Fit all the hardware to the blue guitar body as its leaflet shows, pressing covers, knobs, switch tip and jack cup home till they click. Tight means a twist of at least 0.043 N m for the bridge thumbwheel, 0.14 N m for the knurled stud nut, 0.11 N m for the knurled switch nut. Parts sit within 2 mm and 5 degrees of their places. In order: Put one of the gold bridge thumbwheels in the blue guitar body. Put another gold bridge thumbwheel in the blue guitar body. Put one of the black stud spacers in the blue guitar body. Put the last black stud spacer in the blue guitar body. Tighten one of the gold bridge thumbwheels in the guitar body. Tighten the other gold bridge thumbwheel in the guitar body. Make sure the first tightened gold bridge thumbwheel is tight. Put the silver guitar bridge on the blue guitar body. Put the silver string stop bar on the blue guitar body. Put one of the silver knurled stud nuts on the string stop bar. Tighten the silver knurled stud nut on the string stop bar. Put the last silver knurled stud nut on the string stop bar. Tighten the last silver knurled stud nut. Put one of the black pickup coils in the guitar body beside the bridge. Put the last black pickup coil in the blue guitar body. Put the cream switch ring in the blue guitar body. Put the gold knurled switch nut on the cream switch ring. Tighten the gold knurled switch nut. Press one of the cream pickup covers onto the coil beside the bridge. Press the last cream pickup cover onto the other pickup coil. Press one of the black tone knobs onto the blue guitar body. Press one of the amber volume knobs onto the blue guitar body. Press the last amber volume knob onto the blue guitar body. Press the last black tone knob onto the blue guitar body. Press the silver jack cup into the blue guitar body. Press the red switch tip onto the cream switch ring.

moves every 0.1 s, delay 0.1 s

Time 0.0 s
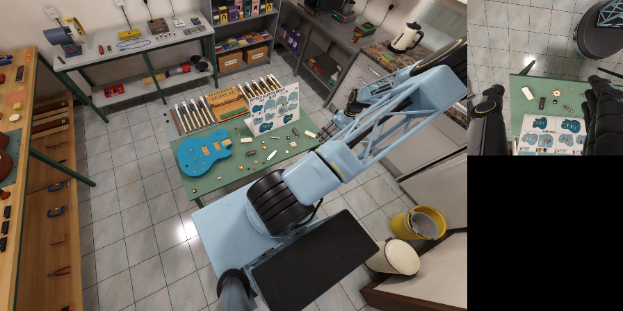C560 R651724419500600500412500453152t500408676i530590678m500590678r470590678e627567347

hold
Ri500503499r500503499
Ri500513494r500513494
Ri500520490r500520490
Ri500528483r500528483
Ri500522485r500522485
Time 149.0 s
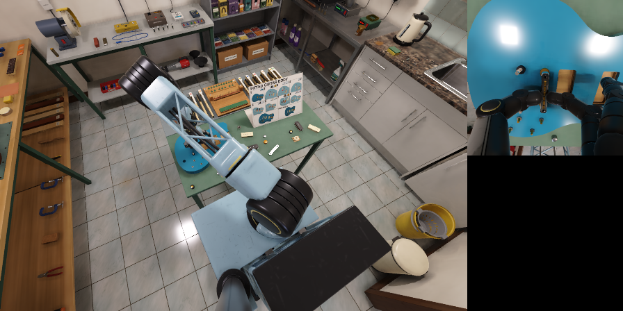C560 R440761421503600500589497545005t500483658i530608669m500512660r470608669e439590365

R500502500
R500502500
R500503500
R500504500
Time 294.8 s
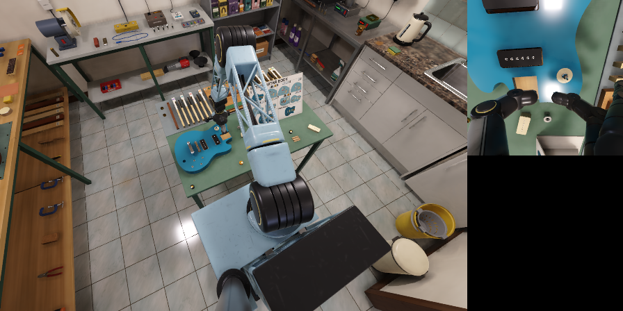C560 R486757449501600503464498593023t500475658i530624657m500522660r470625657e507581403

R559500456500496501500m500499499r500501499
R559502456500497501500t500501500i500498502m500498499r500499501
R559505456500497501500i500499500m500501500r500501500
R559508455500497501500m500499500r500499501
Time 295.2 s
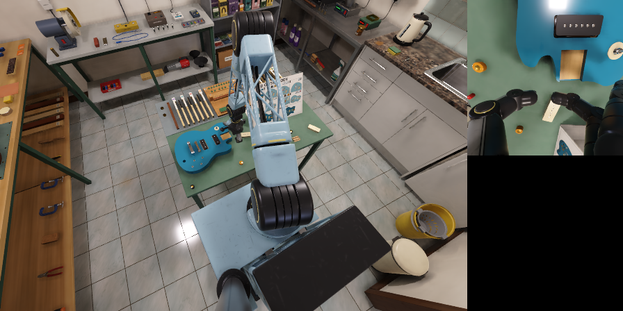C560 R509757431499600504460496592022t500475657i530623658m500520659r470624658e520574403

R558512456501497501500t500502500i500503497m500501500r500501499
R557516457501497501500i500503497
R548522463500497501500i500503497m500501500
R537528471500498500500i500503497e516528510
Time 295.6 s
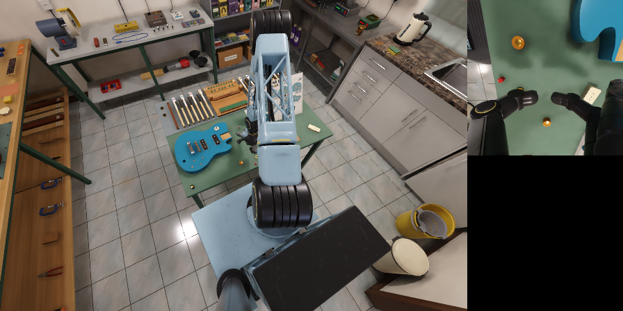C560 R533762414497600506456493590021t500476658i530620661m500521660r470624657e534579405

R523528483i500503497e504529509
R509522492i500503497e497523507
R502513499e496514504
R500505501i500503497e496506502
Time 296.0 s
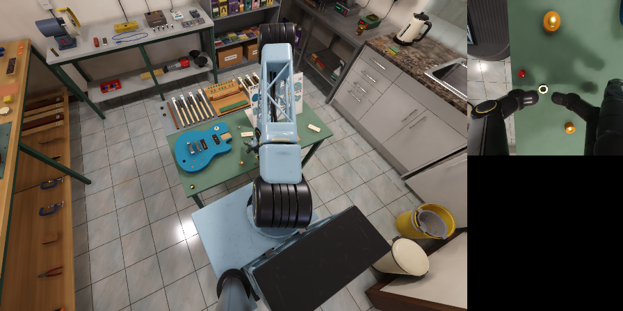C560 R541772407497600506455493589021t500477658i530618663m500521660r470625657e535588408

Ri500503497e498502501
hold
Ri500505496
R500501499i500506495
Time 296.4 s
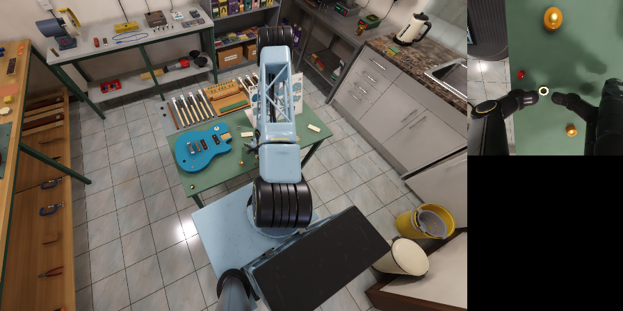C560 R541773408497600506455493589021t500477658i530615665m500521660r470625657e534589408

R499503499
R499504499i500505496
R499504500i500505496
R500504500i500505496
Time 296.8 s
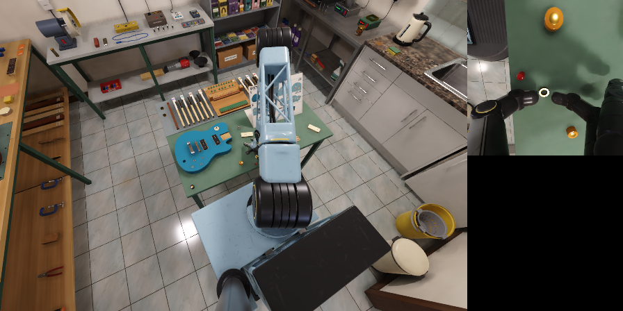C560 R541774407497600506455493589021t500477658i530620661m500521660r470625657e534590408

R500504500i500503497
R500504499
R500503499
R500502500
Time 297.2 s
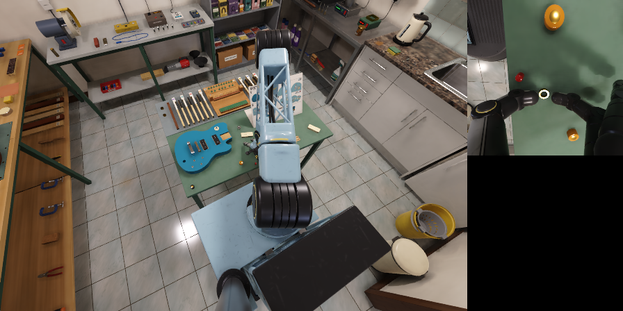C560 R541776407497600506455494589021t500477658i530624658m500521660r470625657e534592409

hold
Rt500502500m500499500
Rt500505500m500496500
hold
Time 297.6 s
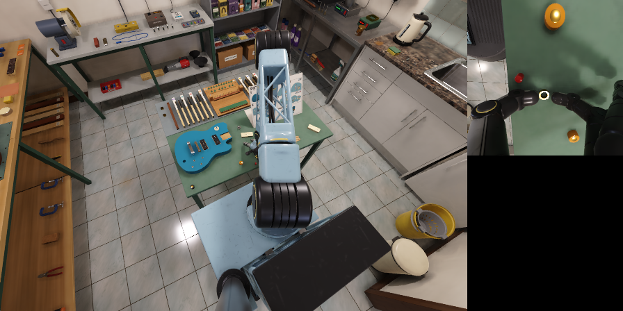C560 R541776407497600506455493589018t500478658i530624657m500520660r470625657e534592409

Rt500504500m500496500
Rt500503500m500496500
Rt500503500m500496500
Rt500499500m500499500r500499501
Rt500499499i500496503m500499499r500496504
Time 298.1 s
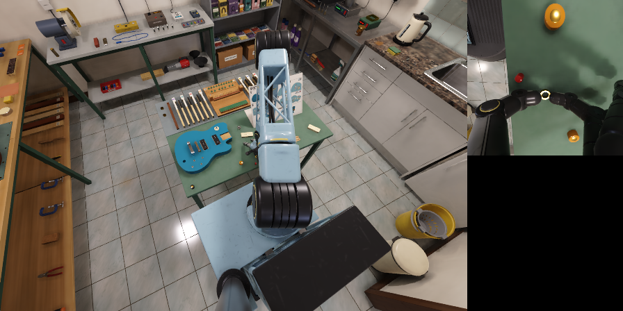C560 R541776407497600506455493589012t500482658i530624657m500517660r470625657e534592409

Ri500494505r500494505
Rt500501499i500494505m500498499
Ri500495504r500497502
Rr500497502
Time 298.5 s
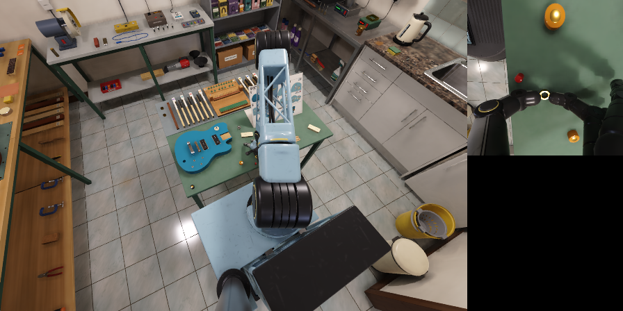C560 R541776407497600506455493589012t500481657i530619662m500516660r470619662e534592409

hold
R500499500i500499501
R500494499i500499501
R499487500500499500500m500498499r500499501
R496476502500497500500
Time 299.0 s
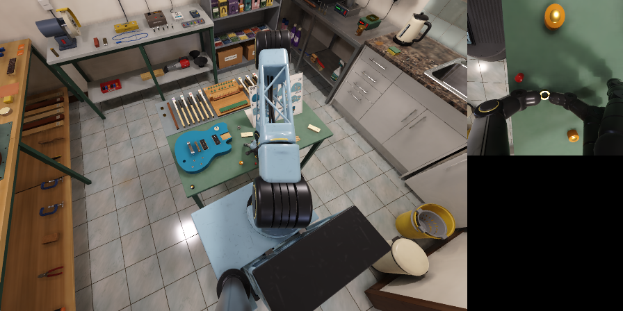C560 R541775407497600506455493589012t500481657i530616664m500516660r470616663e534589408

R489468507500492500500
R476466518500480500500
R462470528499468500500
R453476536499461499500
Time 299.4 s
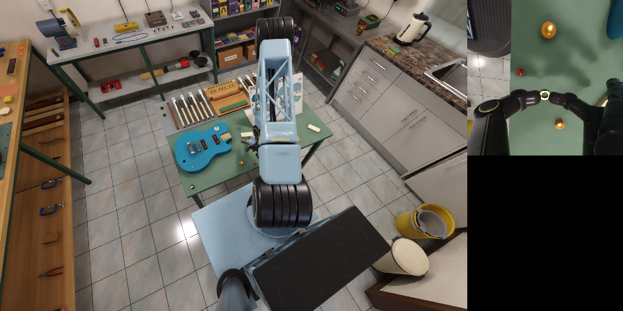C560 R534763412496600506438493578012t500481658i530616664m500516660r470616664e531577404

R450481539499458499500
R449486540499456499500
R449489541500456500500
R448492541500456500500
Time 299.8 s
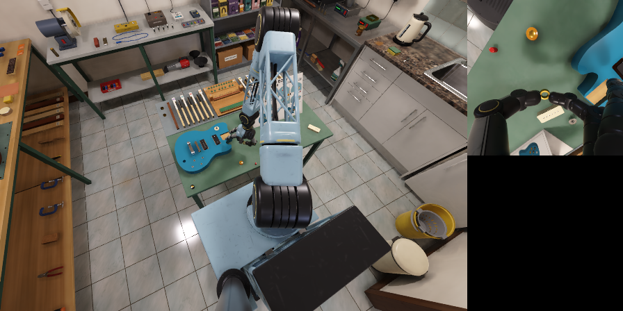C560 R513755427496600501404496529010t500481657i530616664m500515659r470616664e537575403

R447494541500456500500t500501500m500499500
R447496539500457500500e520536510
R459498530500467501500t500503501i500509493m500498501r500509493e511530508
R480499515500484501500t500504500m500496501e503515504
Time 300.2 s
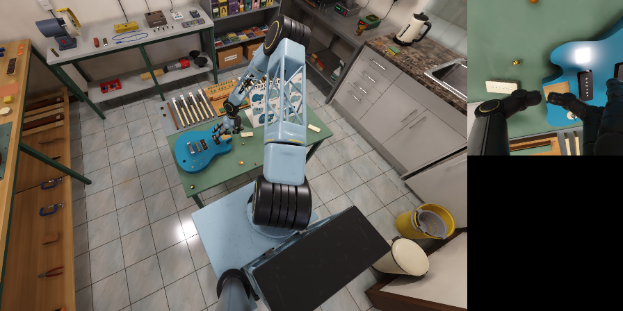C560 R492753443496600498405496468009t500482657i530616664m500514659r470616664e545587407

Rt500505501r500507494e500503501
Rt500504500m500495500
Rt500504500i500501499m500495500
Rt500504500
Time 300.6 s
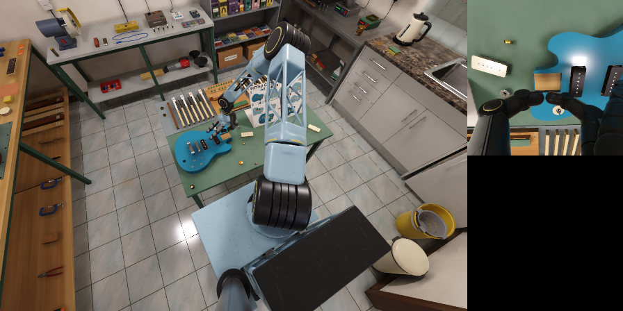C560 R489753445496600498408495461000t500487658i530624657m500510660r470622659e545588407

Rt500500499m500499500
R500498500t500499499m500500499r500504496
R500494500500499500500t500495499m500505499
R503490498500495500500t500490501m500511500
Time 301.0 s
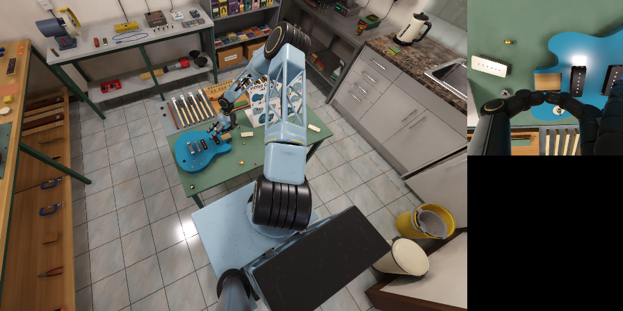C560 R489752445496600498408495461000t500487658i530623658m500509660r470621660e545587407

R510489495500486500500t500488500i500502498m500514500r500505496
R517492491500476500500t500491500
R524497489500467500500r500503497
R528501487500460500500
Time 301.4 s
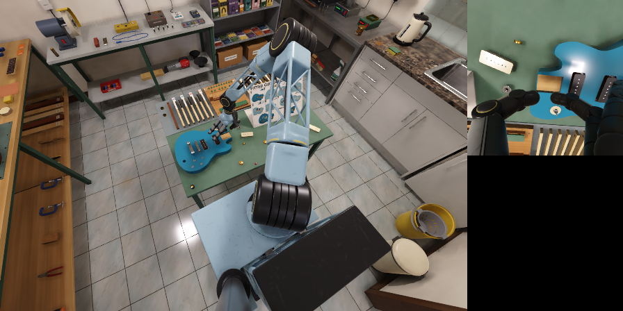C560 R494748443496600497420495440022t500476658i530623659m500522660r470625657e553585405

R531505486500457500500e536509495
R531508486500456500500e534512495
R531512486500456500500e531512495
R530516486500456500500e528513495
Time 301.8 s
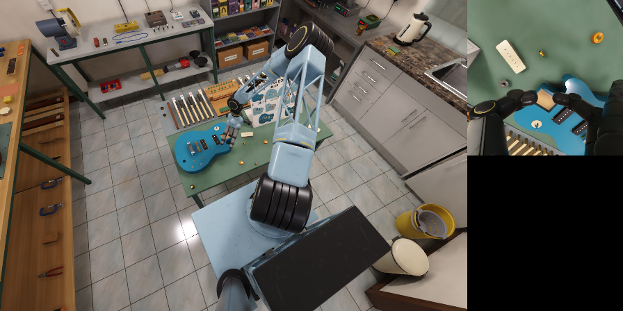C560 R506751438498600496469496405025t500475658i530623659m500523660r470625657e567589403

R530523486501457500500e523517497
R527530488501463500500e518522499
R518534492500475500500e508525503
R509532495500486499500e501525505
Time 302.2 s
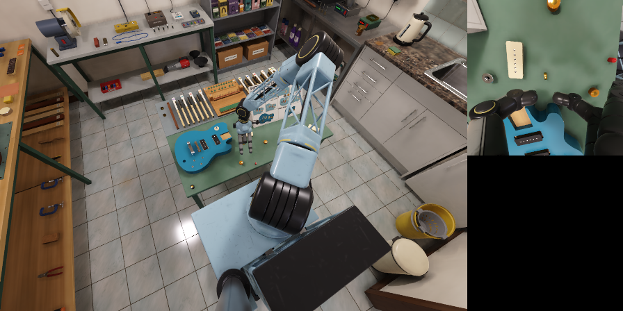C560 R518761433500600496525496403025t500475658i530623659m500523660r470625657e574597402

R503524498e496519505
R501514499e496510503
hold
hold
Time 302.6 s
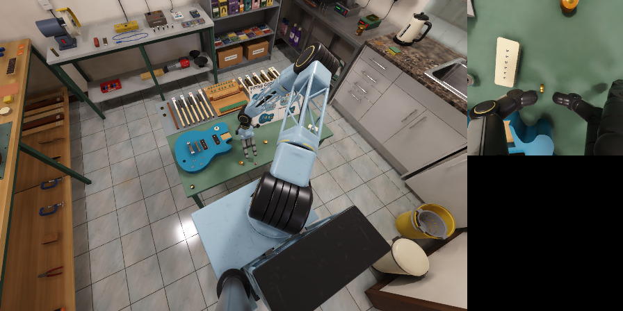C560 R520770431501600496533496406025t500475658i530623659m500523660r470625657e574603404

hold
hold
R500501500
R500503500
R500505500
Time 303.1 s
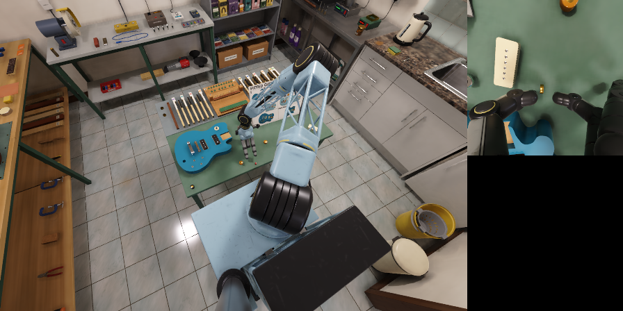C560 R519770432501600496532496405025t500475658i530623659m500523660r470625657e573603404

R500505500
R500505500
R500505500
R500505500
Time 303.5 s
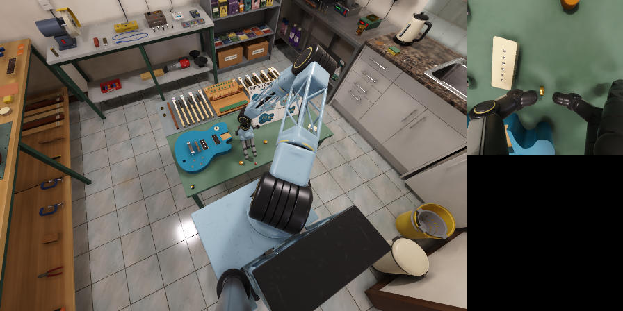C560 R519772432501600496532496405025t500475658i530623659m500523660r470625657e573605404

R501505500
R501505500500499501500
R500504499
R500502498500500500500
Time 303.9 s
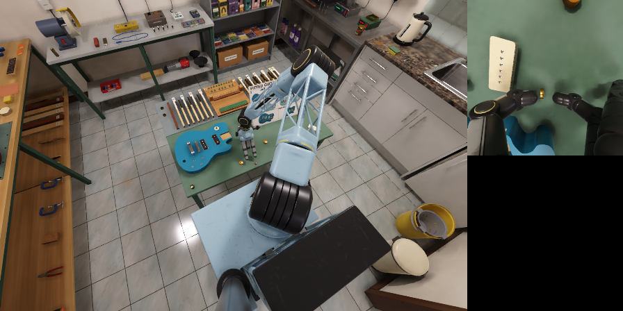C560 R520774432500600496533496406025t500475658i530623659m500523660r470625657e573606404

R500500497
R501500497
R502500496
R502500496
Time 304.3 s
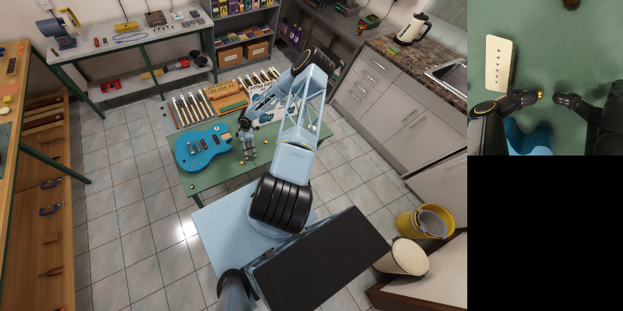C560 R520774431501600496533496406025t500475658i530623659m500523660r470625657e573606405

R501500496
R501500496
R501500496
R501499497
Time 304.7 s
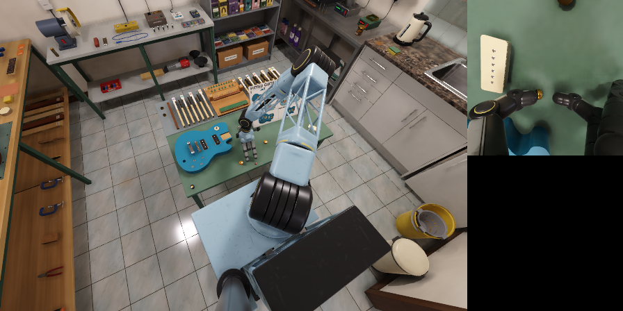C560 R521774429501600496533496406025t500475658i530623659m500523660r470625657e573605404

hold
hold
hold
R500501501
R499501502
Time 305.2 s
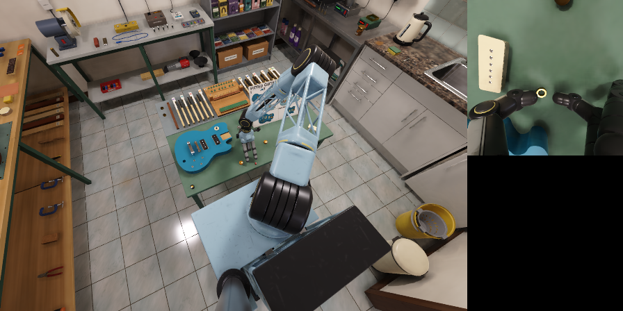C560 R521774429501600496533496406025t500475658i530623659m500523660r470625657e573605404

R498502504
R498503503
R499503501
R500503500
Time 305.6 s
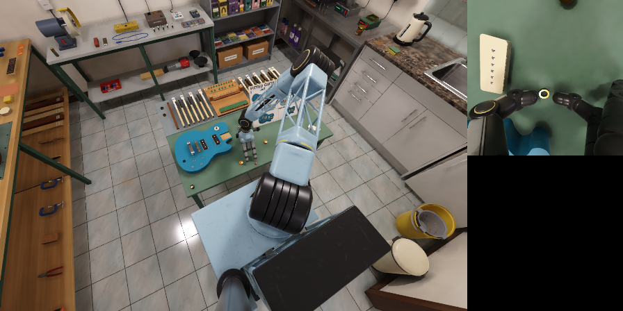C560 R520775429501600496533496406025t500475658i530623659m500523660r470625657e572606405

hold
hold
R500500500
Rt500505500i500502498m500497500
Rt500506500m500495500
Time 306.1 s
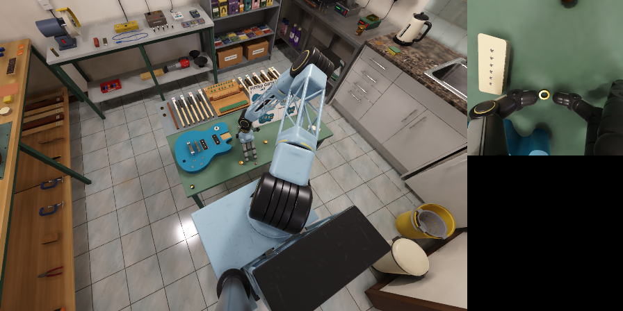C560 R520776430501600496533496406025t500475658i530623659m500523660r470625657e572607405

hold
Rt500504500m500495500
Rm500495500
Rt500503500m500495500
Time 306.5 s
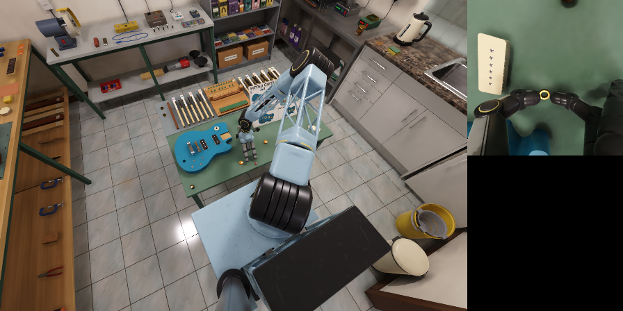C560 R520776430501600496533496406013t500481658i530622660m500518660r470625657e572607405

Rt500503500m500495500
Rt500500499i500502498m500498499r500498501
Ri500500499r500495504
Ri500499500r500494505
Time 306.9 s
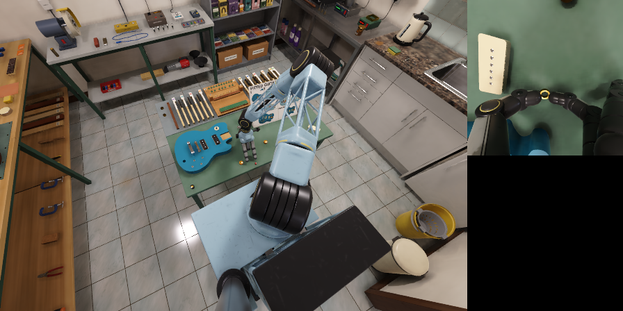C560 R520776430501600496533496406011t500481658i530621661m500515660r470623658e572607405

Rr500497503
Ri500502498r500496503
Ri500503497r500496503
R500498500t500501500
R500493500e504495498
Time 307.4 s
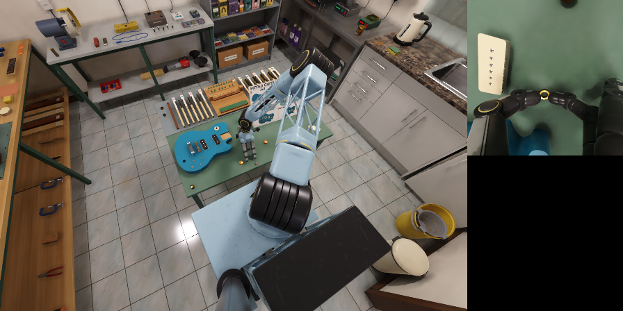C560 R520776430501600496533496406011t500481658i530615665m500515660r470617663e572607405

R498483501500501500500i500505496r500499501e504488497
R495472502500502500500e505479495
R485466508500507500500
R471466517500514500500
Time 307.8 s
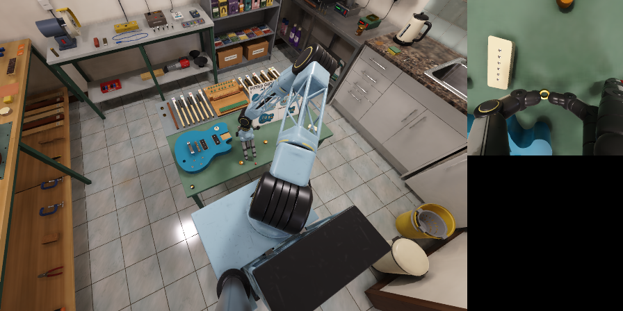C560 R519768430501600497531497405011t500481658i530616665m500515660r470616664e573599403

R457471526499521500500
R449478531499525500500e469498509
R446484533500527500500e467505510
R445489533500527500500
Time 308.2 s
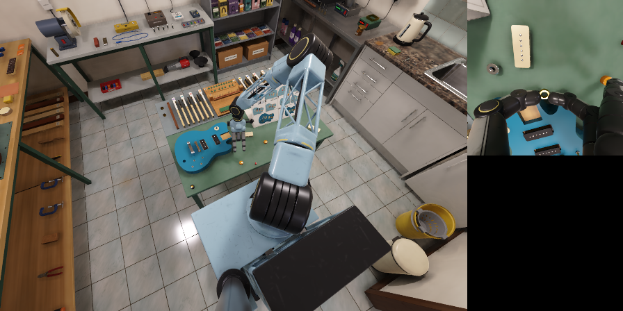C560 R502757441500600496500496400011t500481658i530617664m500515660r470616664e561597406

R446493533500527500500
R446496533500526500500
R452500530501524500500
R460505524501520500500
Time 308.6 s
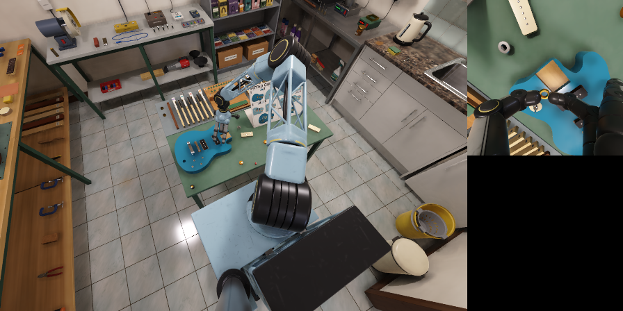C560 R479754454498600495463495407011t500481658i530617664m500515660r470616664e544603410

R473509517501513500500e478518504
R485511509501507500500e488517503
R495509503e496509501
R499504501e499502500
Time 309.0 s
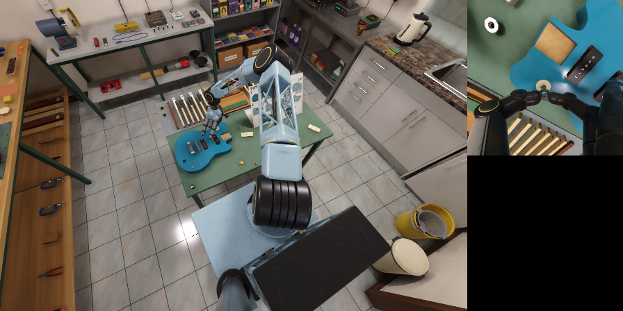C560 R469758460498600496448496415011t500481658i530617664m500515660r470616664e537609412

Re499499500
R501500500
hold
R500500500500500501500
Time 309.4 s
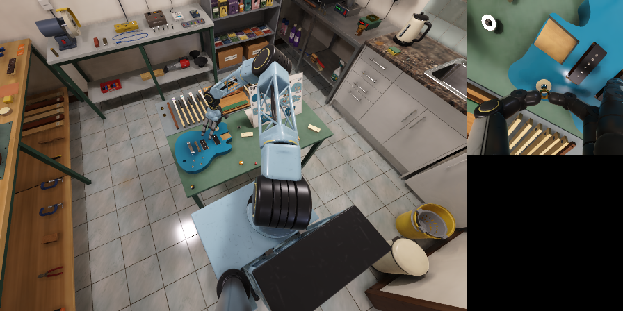C560 R469758460498600497448496415011t500481658i530617664m500515660r470616664e537609412

R500500500501500501500
R501502501
R500503500
R500505500
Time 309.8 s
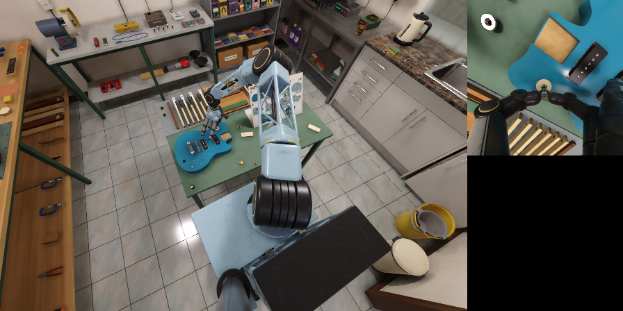C560 R469759461497600498448496415011t500481658i530617664m500515660r470616664e537609412

R500505500
R500505500
R500504500
R500504500
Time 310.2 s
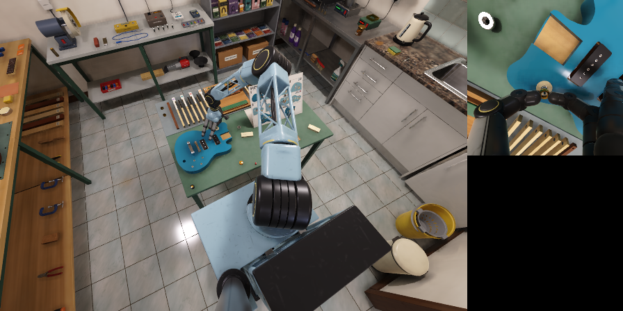C560 R469761461497600497448496415011t500481658i530617664m500515660r470616664e537611412

R500505500
R499504500
R499503500
R500502500
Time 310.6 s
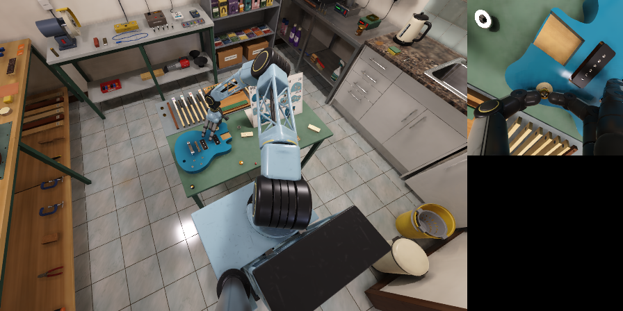C560 R469763461497600497448496415011t500481658i530617664m500515660r470616664e536612412

hold
R500501500
R500501500
R500502499
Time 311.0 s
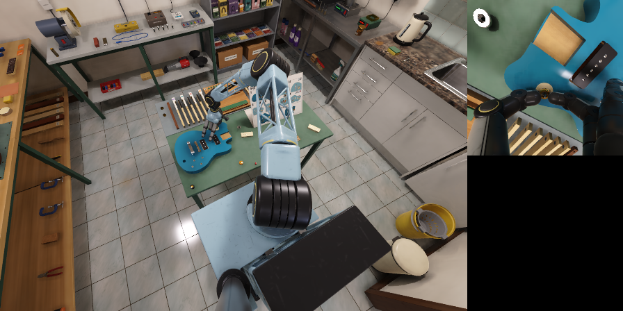C560 R469763461497600497448496415011t500481658i530617664m500515660r470616664e536612412

R500502500
R500502500
R500501500m500498499
hold
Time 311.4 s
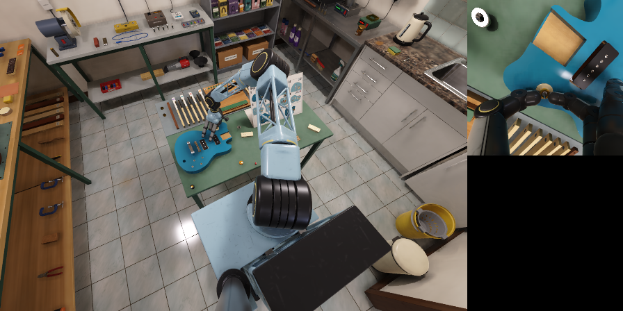C560 R469764461497600498448496415011t500481658i530617664m500515660r470616664e536613412

hold
R500500500498522502500r500499501
R501500500495543504500t500501499i500502498m500497499
R501501499495552503500r500498501e490488499
R501501499498549502500r500498501
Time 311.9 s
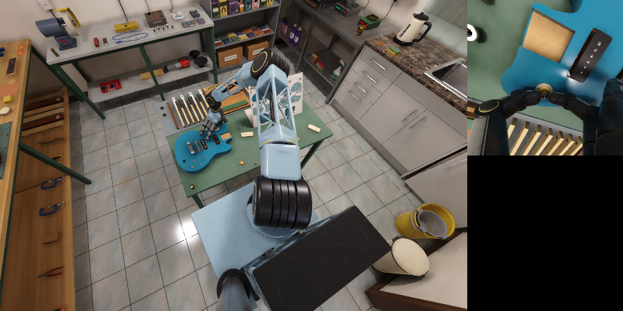C560 R469764461493600495420491441011t500481658i530616665m500515660r470615665e535611412

R499500499500548500500i500503498
R500500499500547500500
R500500500499546500500
R500500500500547500500
